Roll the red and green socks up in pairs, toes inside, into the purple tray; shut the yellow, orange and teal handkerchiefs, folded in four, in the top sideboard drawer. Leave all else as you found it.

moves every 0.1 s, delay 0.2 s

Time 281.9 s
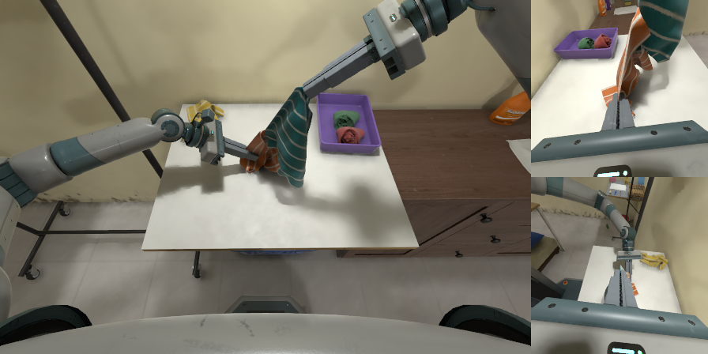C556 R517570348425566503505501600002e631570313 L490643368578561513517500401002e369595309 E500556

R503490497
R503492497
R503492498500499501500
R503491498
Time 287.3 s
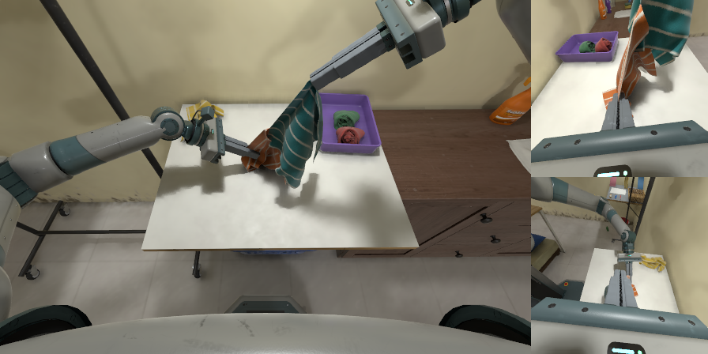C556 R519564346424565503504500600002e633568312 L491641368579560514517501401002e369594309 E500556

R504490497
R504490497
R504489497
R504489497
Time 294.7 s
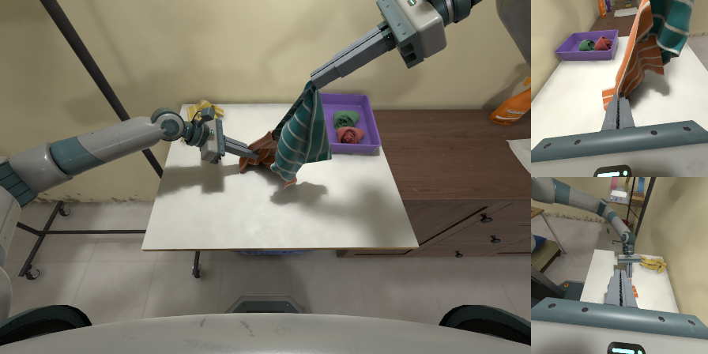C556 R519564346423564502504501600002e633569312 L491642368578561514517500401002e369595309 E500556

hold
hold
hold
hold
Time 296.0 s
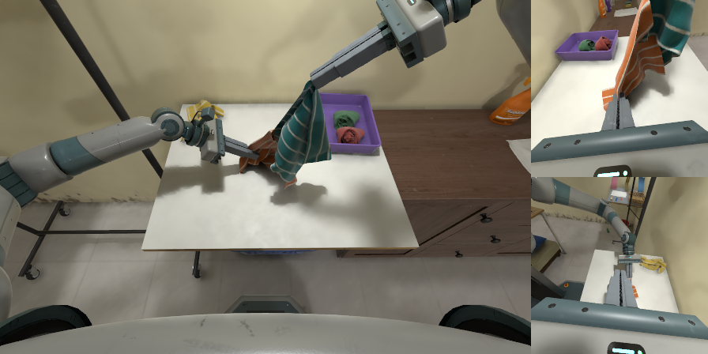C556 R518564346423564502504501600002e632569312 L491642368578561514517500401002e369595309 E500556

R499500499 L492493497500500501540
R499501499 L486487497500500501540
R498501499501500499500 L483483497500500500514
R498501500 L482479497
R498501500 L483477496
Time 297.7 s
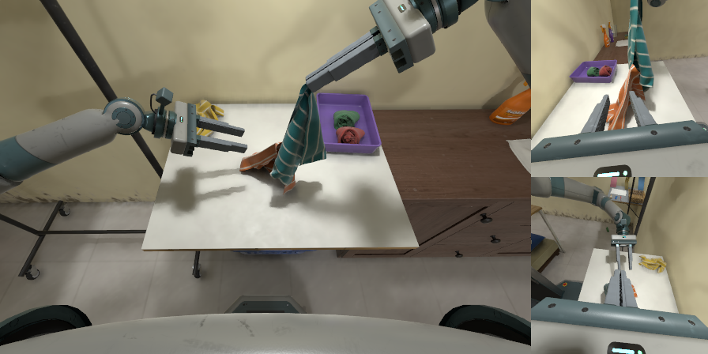C556 R517567348423564503504500600002e631570313 L484612356589543516518500402046e354587297 E500556

R499501499 L505481483501500494500
R499501499 L504486486501500495495
R500500499 L503491491
hold
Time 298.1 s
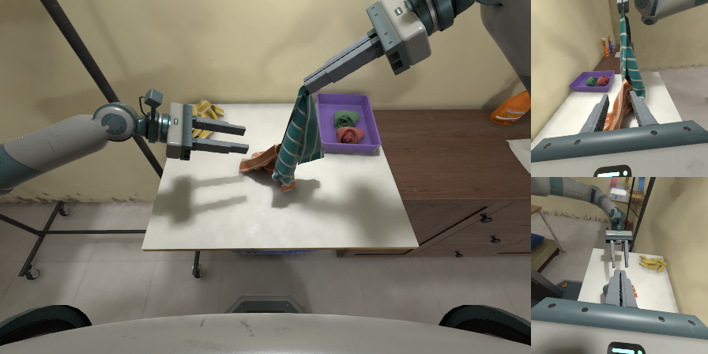C556 R516567348423564503504500600002e631571314 L485606351592536516517500402049e352587293 E500556

hold
hold
R500499499
hold
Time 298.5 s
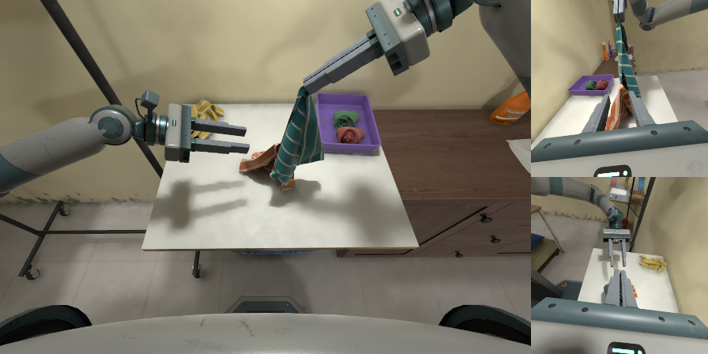C556 R516568348423564503504500600002e631571314 L486605349593534516517500401044e352587293 E500556

hold
hold
hold
hold
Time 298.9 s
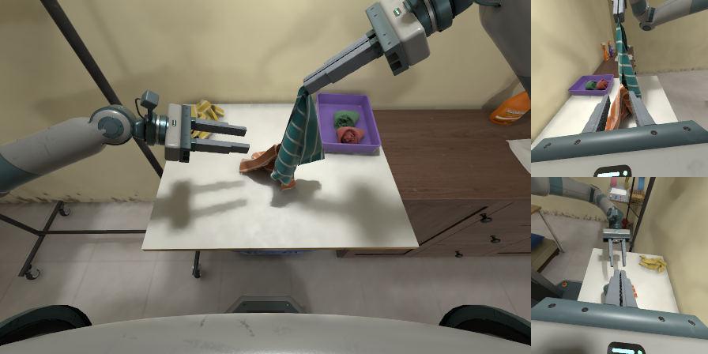C556 R516568348423564503504500600002e631571314 L486605349593534516517500401044e352587293 E500556

hold
hold
hold
hold
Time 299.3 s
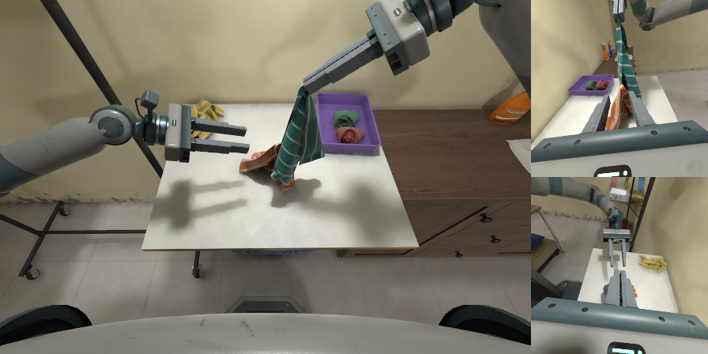C556 R516568348423564503504500600002e631571314 L486605349593534516517500401044e352587293 E500556

hold
hold
hold
hold
hold
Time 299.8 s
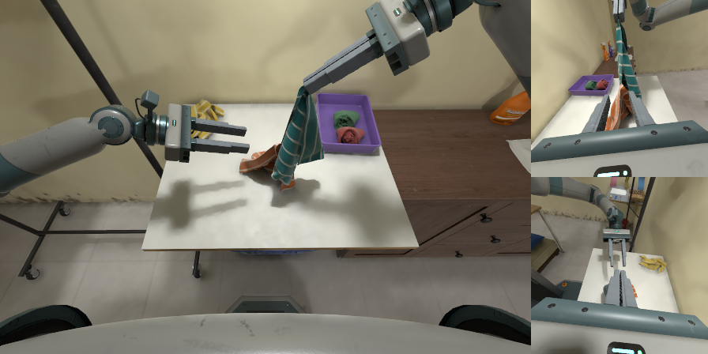C556 R516568348423564503504500600002e631571314 L486605349593534516517500401044e352587293 E500556

hold
L507502499500500500503
L514504499500500500495
L523508500
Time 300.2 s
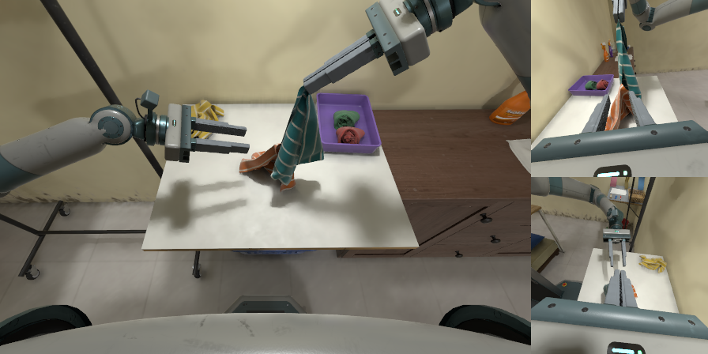C556 R516568348423564503504500600002e631571314 L486605349593534516517500401047e352587293 E500556

L530511501
L534514501
L534514501501500501496
L529511500e522511519
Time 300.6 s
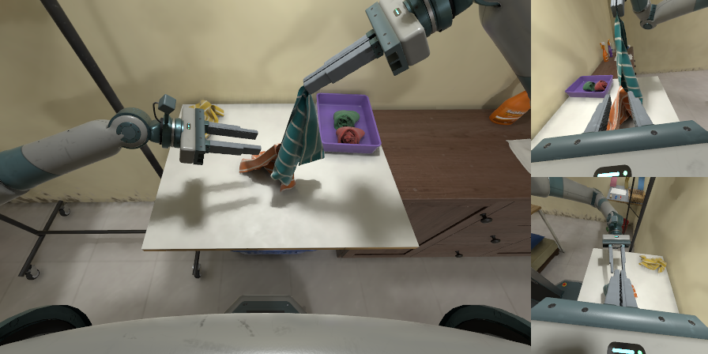C556 R516568348423564503504500600002e631571314 L496609350593534516517500401039e358592299 E500556

L522508500e517507515
L513504499
L506501499
hold
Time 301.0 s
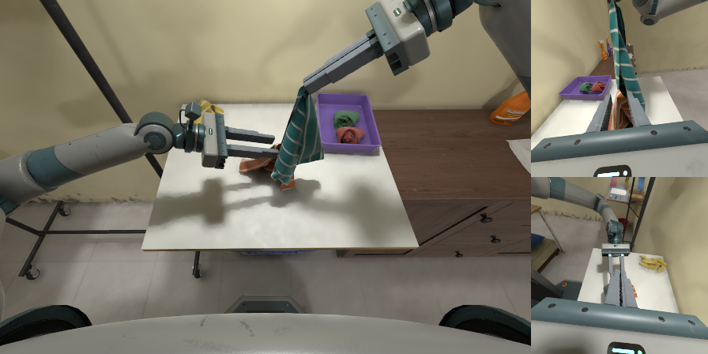C556 R516568348423564503504500600002e631571314 L504612350592535516517501401035e364595304 E500556

hold
hold
hold
hold
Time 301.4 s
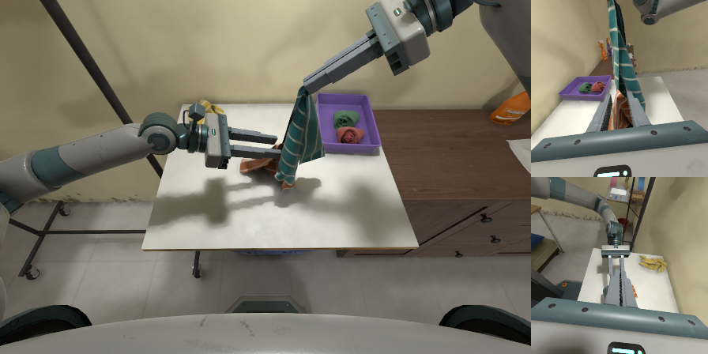C556 R516568348423564503504500600002e631571314 L505612350592535516517501401035e365595305 E500556

hold
hold
hold
hold
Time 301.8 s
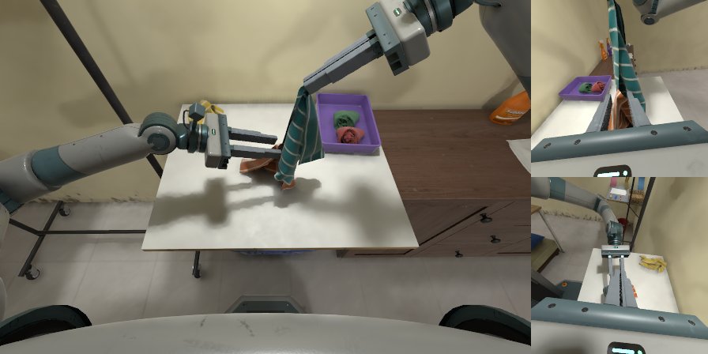C556 R516568348423564503504500600002e631571314 L505612350592535516517501401035e365595305 E500556

hold
hold
hold
hold
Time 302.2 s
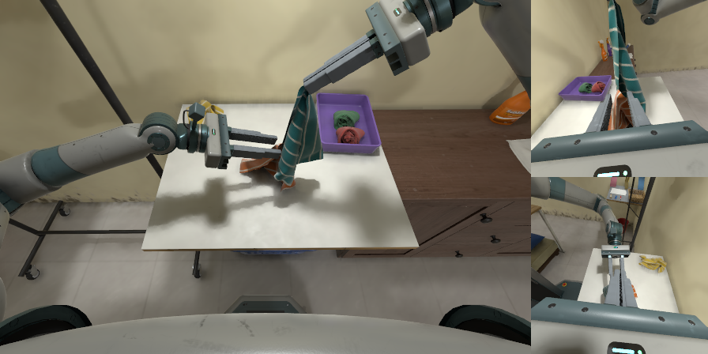C556 R516568348423564503504500600002e631571314 L505612350592535516517501401035e365595305 E500556

hold
hold
hold
hold
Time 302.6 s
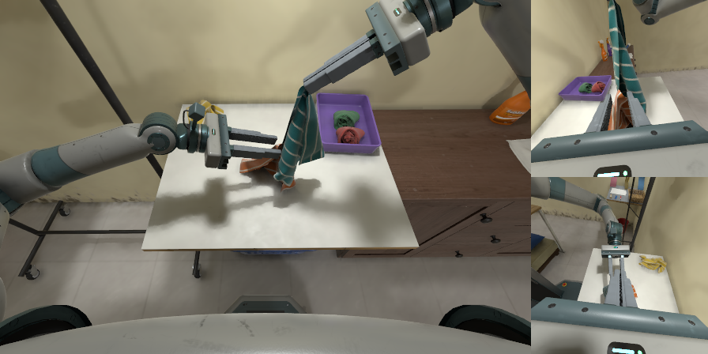C556 R516568348423564503504500600002e631571314 L505612350592535516517501401035e365595305 E500556

hold
L502501499500500499492
L504503498500500499484
L506504498
L506504498499500500500
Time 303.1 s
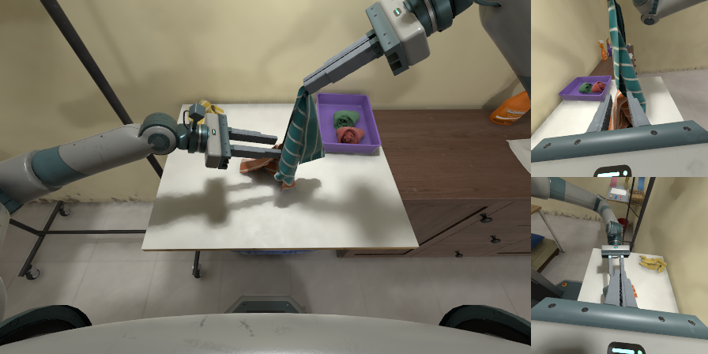C556 R516568348423564503504500600002e631571314 L505613350593534516517500401019e365596305 E500556

hold
hold
hold
hold
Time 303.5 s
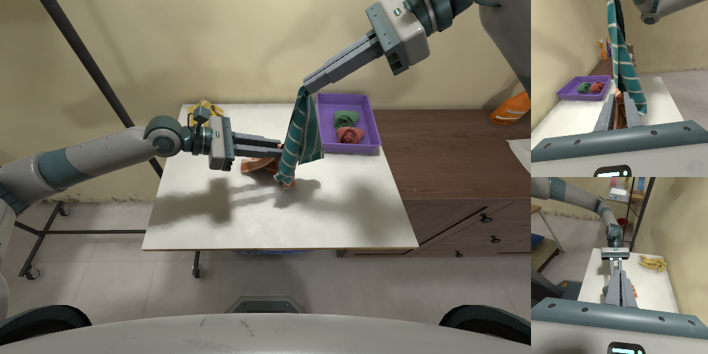C556 R516568348423564503504500600002e631571314 L507614350593534516517499401019e367597305 E500556

hold
hold
L500499499500500500490
L500499499500500500490
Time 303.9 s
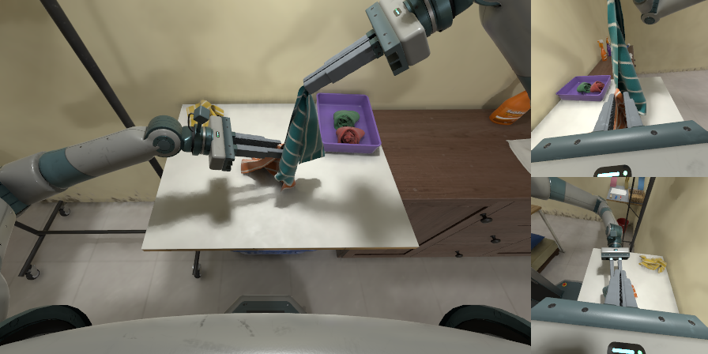C556 R516568348423564503504500600002e631571314 L507614350593534516517499401019e367597305 E500556

L500499499501500500495
L500499499501500500495
hold
hold
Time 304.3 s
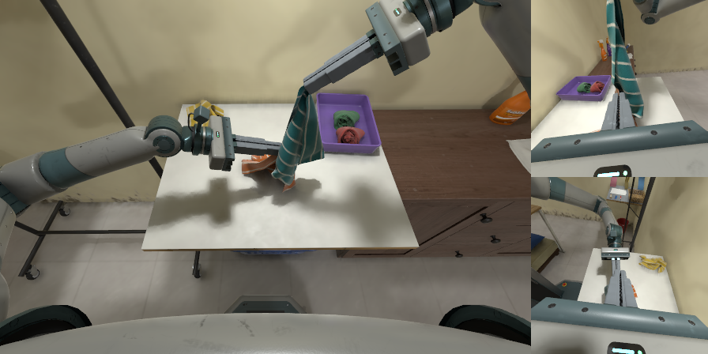C556 R516568348423564503504500600002e631571314 L507614350593534516517500401003e367597305 E500556

hold
hold
hold
hold
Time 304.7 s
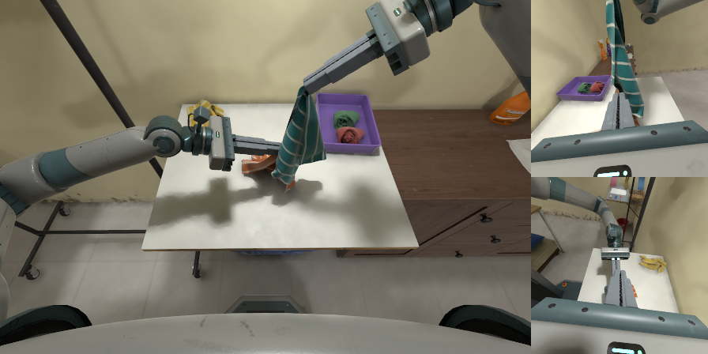C556 R516568348423564503504500600002e631571314 L507614350593534516517500401003e367597305 E500556

hold
hold
hold
hold
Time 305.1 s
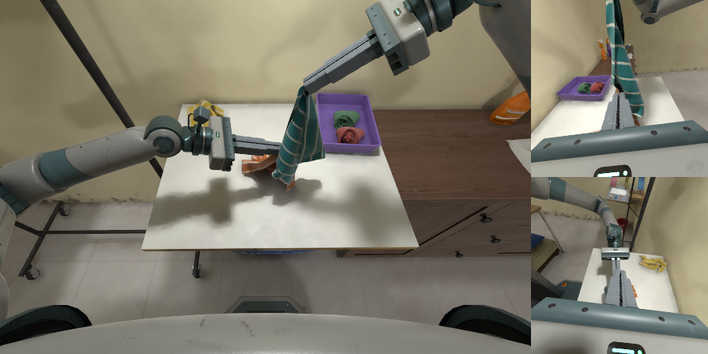C556 R516568348423564503504500600002e631571314 L507614350593534516517500401003e367597305 E500556

hold
hold
hold
hold
hold
